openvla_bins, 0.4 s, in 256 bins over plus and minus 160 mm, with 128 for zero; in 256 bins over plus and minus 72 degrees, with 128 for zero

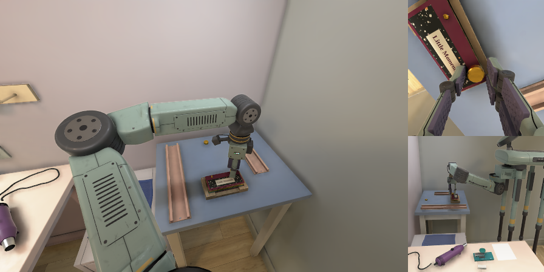R 110 124 564, 0 80 60, 22 -59 78, 32. Base. Camera 500, 0 -80 -60

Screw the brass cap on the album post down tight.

128 128 128 128 117 120 68 128 128 128
